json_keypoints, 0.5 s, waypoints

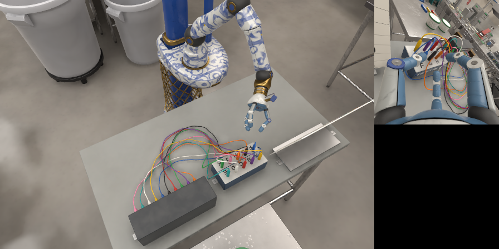R 643 -44 1048, 68 -68 -29, -68 -72 9, 45, tips 0 -31 147, 26 15 146, -26 15 146. Base. Camera 1080 -561 2007, -51 24 -83, 47 88 -4
{"arm": {"points": [561.1, 37.7, 1082.4, 664.8, -19.9, 1045.1, 620.3, -67.1, 1051.2], "thumb": [0.0, -31.4, 146.7], "index": [26.1, 15.3, 146.3], "middle": [-26.1, 15.2, 146.3]}, "base": [0.0, 0.0, 0.000]}

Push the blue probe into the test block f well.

{"arm": {"points": [452.7, 38.3, 1138.2, 561.1, -14.9, 1100.3, 505.7, -72.6, 1108.0], "thumb": [0.0, -38.2, 146.6], "index": [33.2, 18.9, 146.3], "middle": [-33.3, 18.8, 146.3]}, "base": [0.0, 0.2, -0.001]}
